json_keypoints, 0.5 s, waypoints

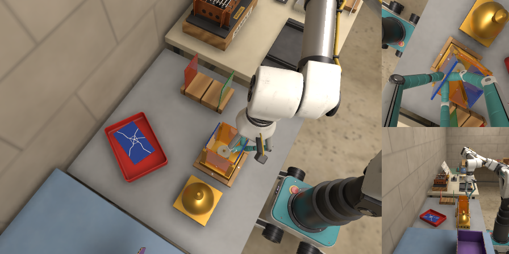R 399 100 197, 0 -2 -100, 100 -2 0, 1, tips 0 -9 199, 5 3 198, -6 3 198. Base. Camera 409 376 872, 19 -35 -92, -88 -48 0
{"arm": {"points": [399.3, 102.0, 317.2, 388.7, 99.7, 197.2, 409.7, 99.3, 197.2], "thumb": [0.0, -8.5, 198.8], "index": [4.7, 3.0, 198.3], "middle": [-5.9, 2.8, 197.7]}, "base": [0.0, 0.0, 0.000]}

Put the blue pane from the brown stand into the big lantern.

{"arm": {"points": [400.3, 99.0, 279.2, 387.8, 98.0, 159.2, 412.4, 97.5, 159.2], "thumb": [1.0, 8.3, 191.9], "index": [-1.2, -8.9, 193.5], "middle": [-2.8, -8.2, 194.5]}, "base": [0.0, 0.7, 0.000]}
